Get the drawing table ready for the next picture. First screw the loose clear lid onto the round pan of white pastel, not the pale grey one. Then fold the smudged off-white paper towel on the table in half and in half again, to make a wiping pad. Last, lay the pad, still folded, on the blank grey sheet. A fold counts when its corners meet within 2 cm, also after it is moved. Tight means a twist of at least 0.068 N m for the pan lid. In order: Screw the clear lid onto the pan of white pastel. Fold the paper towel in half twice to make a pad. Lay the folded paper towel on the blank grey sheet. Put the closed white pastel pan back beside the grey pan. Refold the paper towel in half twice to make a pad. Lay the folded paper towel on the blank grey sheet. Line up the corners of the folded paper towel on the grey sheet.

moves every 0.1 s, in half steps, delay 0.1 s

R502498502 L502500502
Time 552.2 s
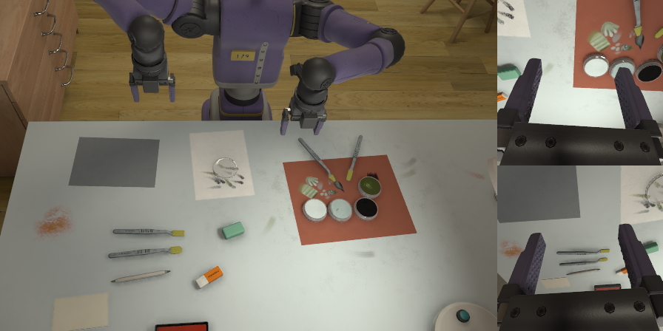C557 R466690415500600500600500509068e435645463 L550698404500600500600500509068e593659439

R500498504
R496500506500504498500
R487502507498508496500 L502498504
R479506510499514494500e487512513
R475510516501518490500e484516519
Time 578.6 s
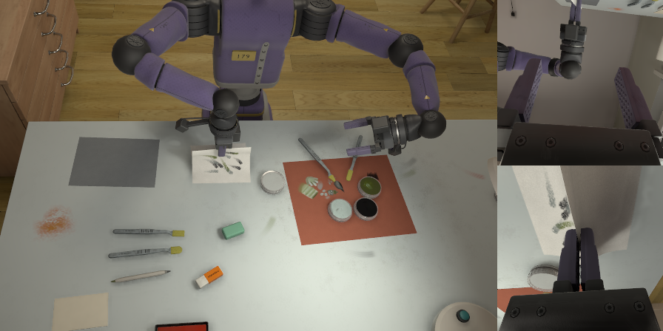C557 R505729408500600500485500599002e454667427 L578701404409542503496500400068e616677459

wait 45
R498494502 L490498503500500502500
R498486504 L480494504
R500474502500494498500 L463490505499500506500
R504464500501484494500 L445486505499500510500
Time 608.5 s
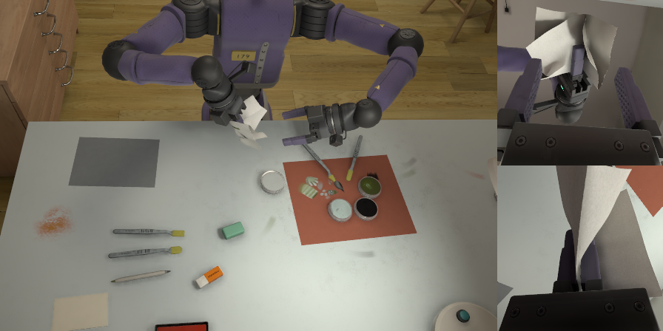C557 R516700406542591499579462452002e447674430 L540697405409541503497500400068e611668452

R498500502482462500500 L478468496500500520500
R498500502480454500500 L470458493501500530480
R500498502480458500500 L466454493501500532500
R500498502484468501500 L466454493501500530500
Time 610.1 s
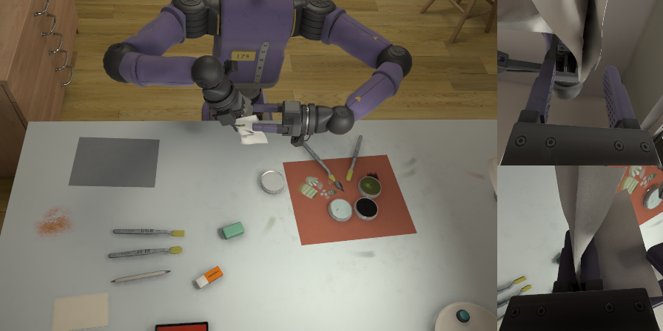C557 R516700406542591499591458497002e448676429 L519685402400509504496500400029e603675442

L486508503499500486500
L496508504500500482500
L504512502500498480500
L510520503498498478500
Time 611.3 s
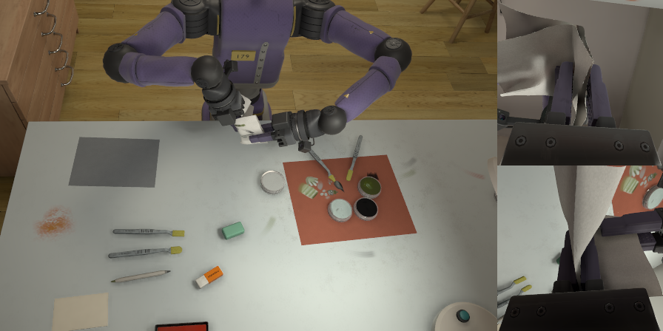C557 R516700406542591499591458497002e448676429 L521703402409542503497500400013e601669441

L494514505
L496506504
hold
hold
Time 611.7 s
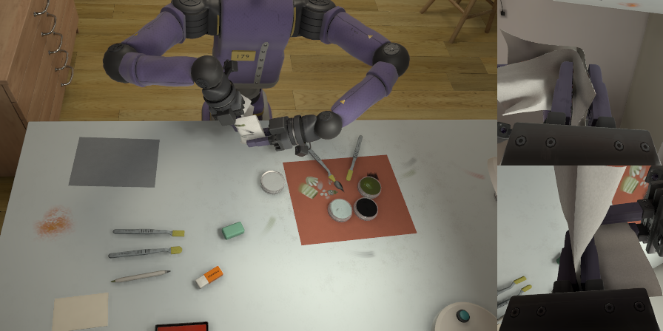C557 R516700406542591499591458497002e448676429 L520706402409542503497500400013e601670441

L494502505
L487506507500500500494
L487506509500500500494
L489504507500500500494
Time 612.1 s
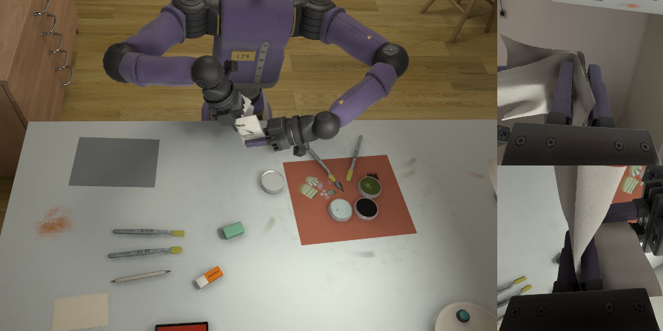C557 R516700406542591499591458497002e448676429 L519707403409542503497500400013e600670440

L494500505500500500495
L496498504
R502498504
hold
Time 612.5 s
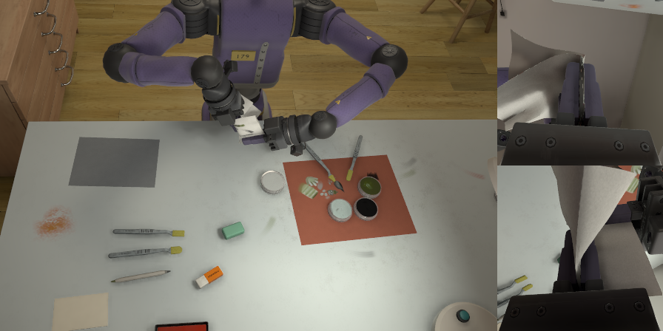C557 R515700406542591498591458497002e448676429 L518707404409542503497500400002e600670440

hold
L498500504500500500538
hold
L500500502
L502500502500500500540
L510498503500500500540
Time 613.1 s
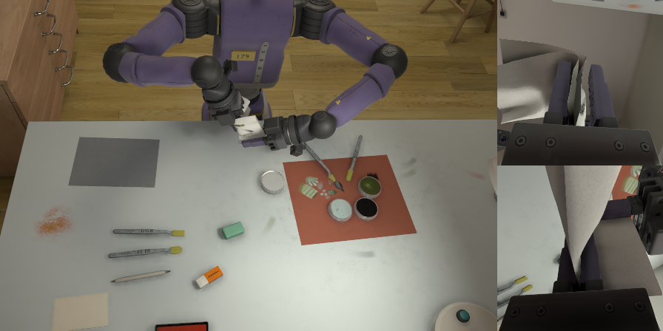C557 R515700406542591499591458497002e448676429 L518707403409542503497500400031e600671440

L520496504500500500530
L536492505
L552488504
L560484507
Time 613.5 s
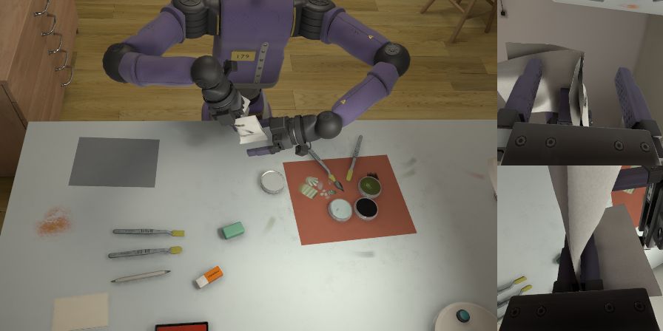C557 R515700406542591499591458497002e448676430 L524706404409542503497500400068e604670444

L562480507e522490526
L555480509
L543484508
L524492506
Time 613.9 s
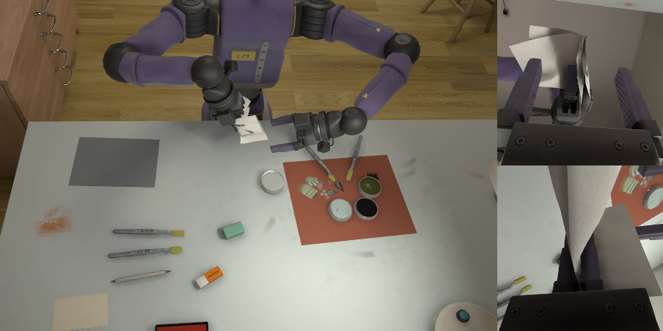C557 R516700406542591499591458497002e448676430 L537703405409542503497500400068e610668451

L506496503
hold
hold
R500498504506514501500 L498492504500500504500
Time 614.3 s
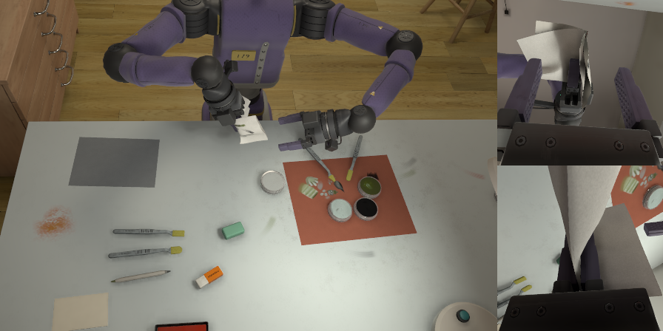C557 R516700406542591499591458497002e448676429 L538702405409542503497500400068e610668451

R500498504514532499500 L496484504499500510495
R500498502522548498500 L494472503500500518500
R498500502528562498500 L494462501502500526488
R498500502534574499500e498490502 L492456501501500530500
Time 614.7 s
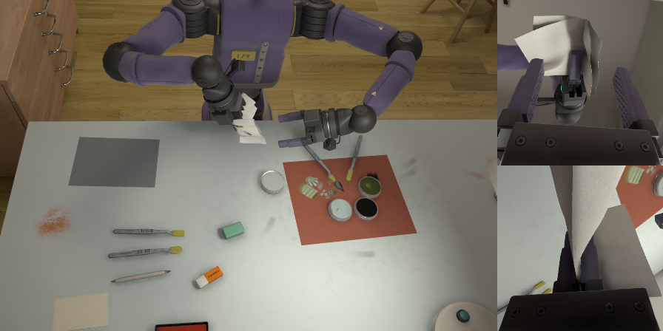C557 R516700406542591499585460466002e447675430 L538698405405532503497500400057e611671452

R500498502538580499500 L490454503501500532500
R500498502538582499500 L486456505500500526500
R500500504536580499500 L484458505500500518500
R498498504530568499500 L480464504499500510500
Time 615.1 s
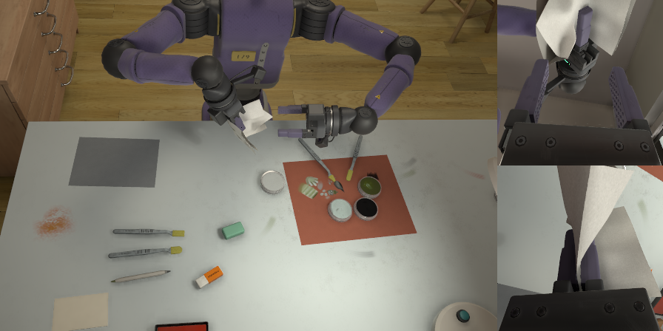C557 R516700406542591499547477414002e447673430 L535688405401512503497500400056e611673452

R498498502526556498500 L478470504
R500500502518540500500 L482478502
R500500502510522499500 L488486503
R500498502504510498500
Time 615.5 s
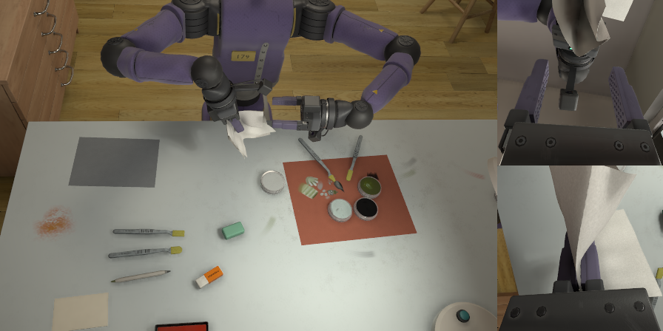C557 R516700406542591499511493401002e447672430 L531682405400509503497500400056e610672450

hold
hold
hold
L504508500501500494497
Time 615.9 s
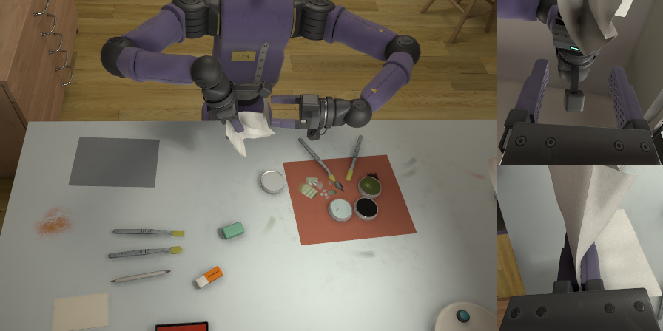C557 R516700406543590499509494401002e447672430 L531682405400509503497500400056e610672450

L512518495501500488500
L521532490500500480500
L529544488498500472487
L533550487499500468500
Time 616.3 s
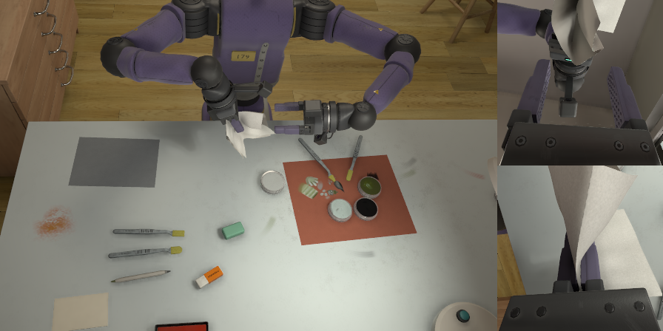C557 R516700406543590499509494401002e447672430 L535689403403523503497500400040e610670450

L533550487499500468500
L525538490498500474500
L514522495499500484500
L506510499499500492500
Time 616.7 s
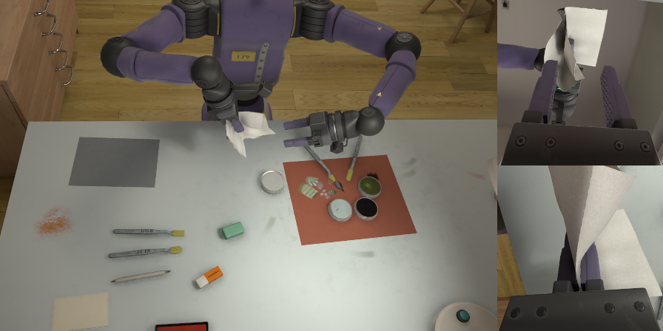C557 R516700406543591499509494401002e447672430 L541698400409541503496500400040e608668449

hold
L500498504500500500500
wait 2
L498498502
R500496504 L496494504500500500486e493492493
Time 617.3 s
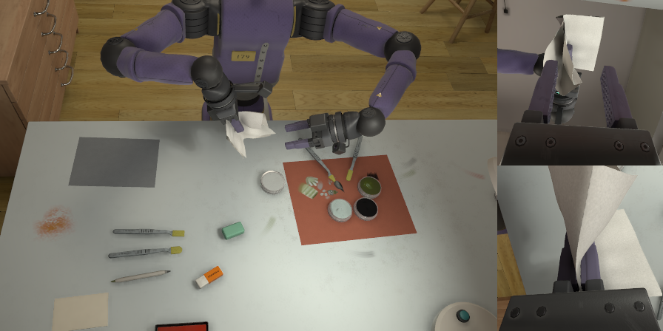C557 R516700406543591499509494401002e447672430 L542698400409542503496500400040e608668449

R498490504 L493484507
R498480504 L491472509
R500470502 L489456511
R500464502 L485448511
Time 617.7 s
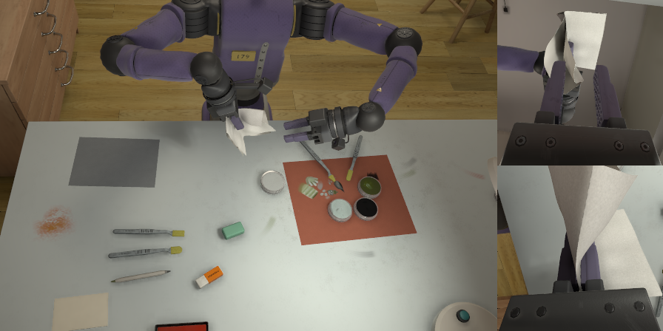C557 R515696406543591499509494401002e447670430 L540692401409542503496500400026e608664450

R500460502 L483446511
R500462502 L479456508
R500472504 L475472506
R500482502 L474488504
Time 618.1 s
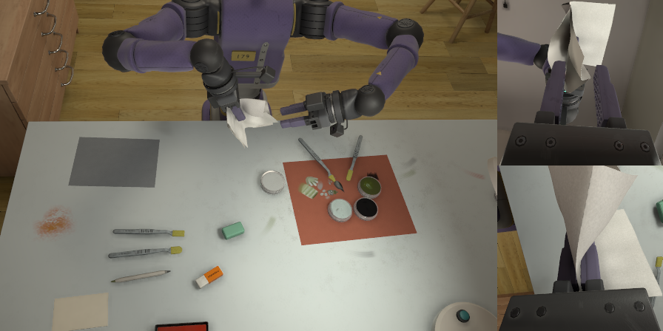C557 R515688406542591498509494401002e449667430 L535683402409542503496500400026e606660450

R500492502 L474502504
L478508504
L480508502
L486506503
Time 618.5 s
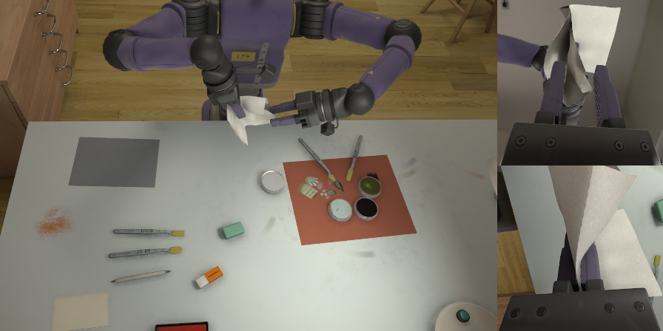C557 R515687406543590499509494401002e449667430 L530684402409542503496500400026e605660448

hold
hold
hold
L500498504500500500474
hold
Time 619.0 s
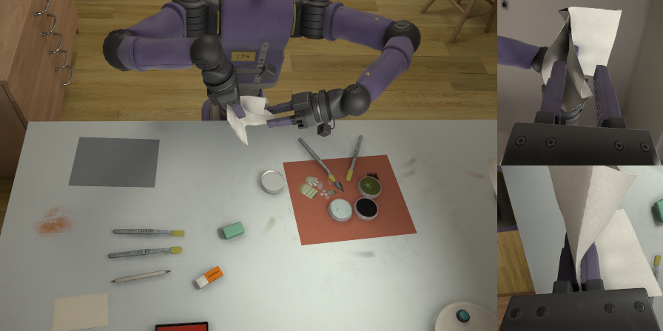C557 R515688406543590499509494401002e449667430 L529684403409542503496500400021e604660448

L500500504
hold
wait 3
L500498504
L499498506
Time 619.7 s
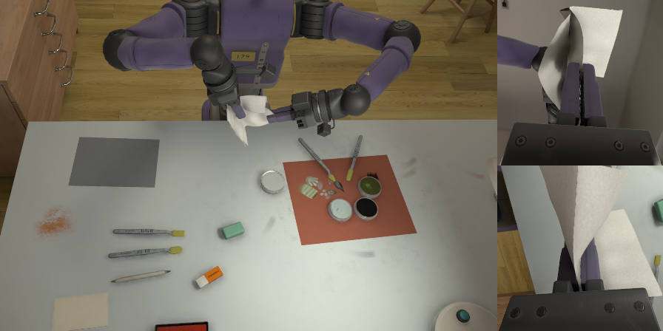C557 R515688406542591499509494401002e449667430 L529685403409542503496500400002e605660448

hold
L500500504500500502500
L500502502499500506500
L500506502499500512500
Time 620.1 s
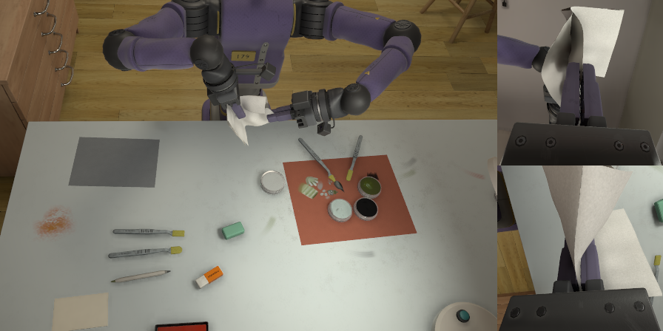C557 R515688406542591499509494401002e449667430 L529685403409541503496500400002e605661448

L500512502500500522500
L500516504501500530500
L500518504501500534500
L500516504501500534500
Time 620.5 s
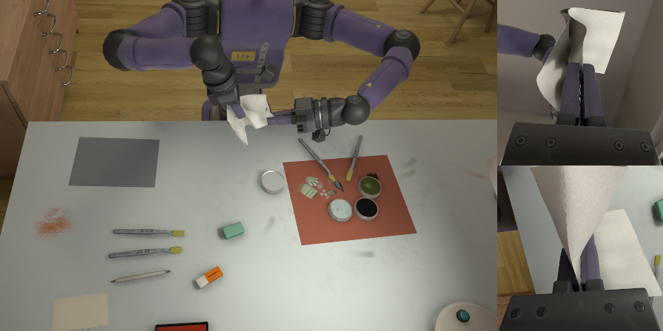C557 R515688406542591499509494401002e449667430 L529688403403523504496500400002e608671448

L498516504501500532500
L498514504502500528500
L498512504500500522500
L498508504501500514500
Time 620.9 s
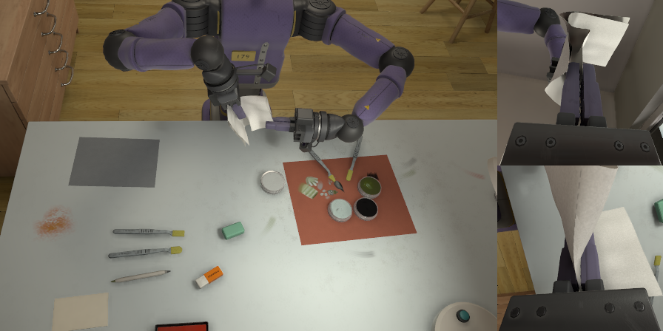C557 R516688406542591499509494401002e449667430 L529691403400499504496500400002e608681447

hold
L502502502
hold
hold
L502498502499500492500
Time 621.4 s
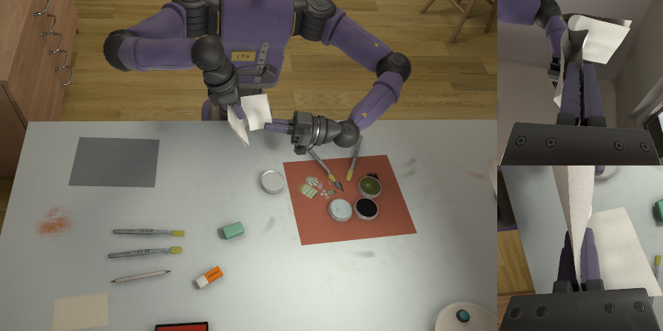C557 R516688406542591499509494401002e449667430 L529691404400494504496500400002e608682447

L504492502498500482500
L506488503498500474500
L504486502499500470500
L502486502500500472500
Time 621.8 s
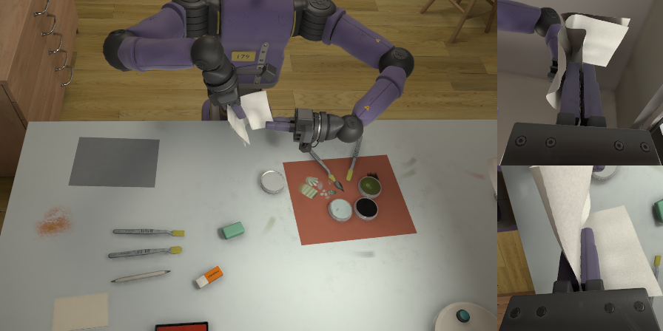C557 R516688406543591499509494401002e449667430 L529690404400509504496500400002e608675448

L502486502500500476520
L502490502499500484500
L500494504499500492500
hold
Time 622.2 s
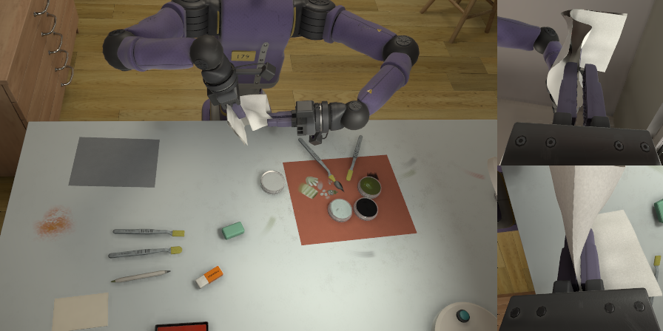C557 R515688406543590499509494401002e449667430 L530687403403523504496500400020e608669448

L498500502500500502500
hold
L502500502
L510498503500500498500e496492498
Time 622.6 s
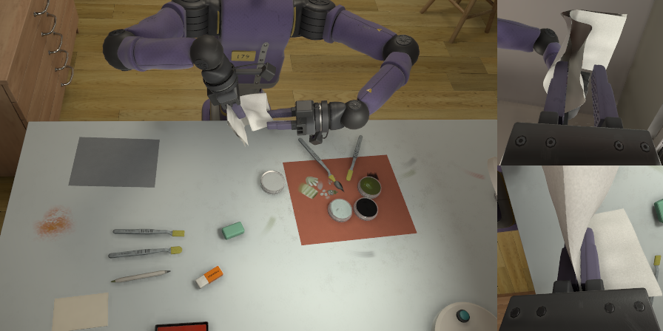C557 R515688406543590499509494401002e449667430 L530688403403523504496500400022e608670448

L520496502499500492500
L532494501499500486500
L542496502500500480522
L542496502498500478500
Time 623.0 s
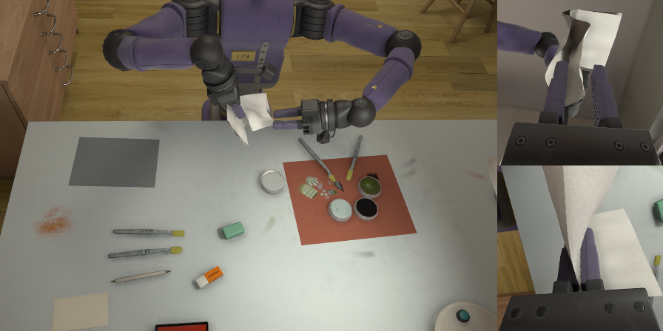C557 R515688406543590499509494401002e449667430 L535687403405531503496500400022e609666451

L536496501500500478500
L520496502
L504498502498500496500
hold
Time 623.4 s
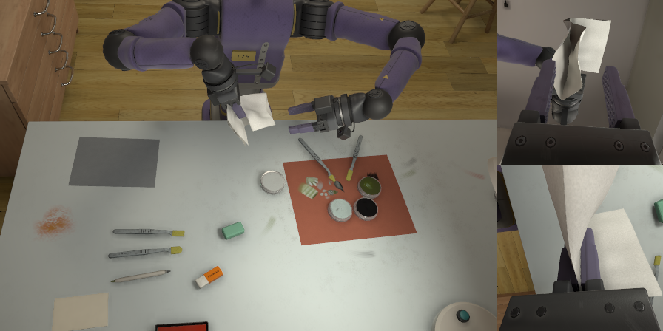C557 R515688406543590499509494401002e449667430 L542687403409542503496500400044e609663453

L498498504500500500500
hold
hold
L496490506499500506504
L489478509501500512514
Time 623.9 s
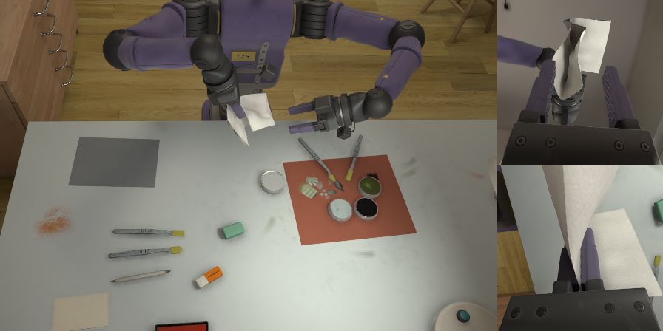C557 R515688406543591499509494401002e449667430 L542686403409542503497500400044e610663453

L481464512500500520500
L471452514501500530500
L463450513501500532500
L459456511501500530500
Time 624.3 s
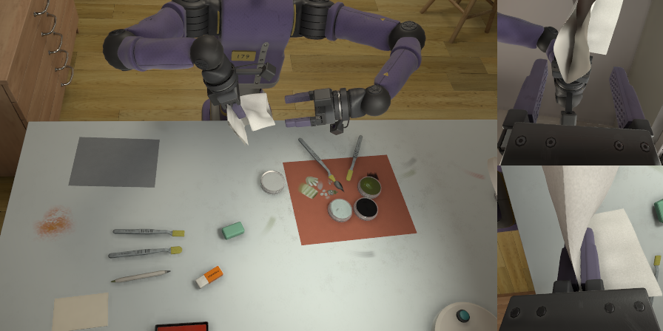C557 R516688406542591499509494401002e449667430 L537678405403524503497500400058e610665453

L465468507500500524500
L472482504501500516500
L463496505
L453506506500500502486
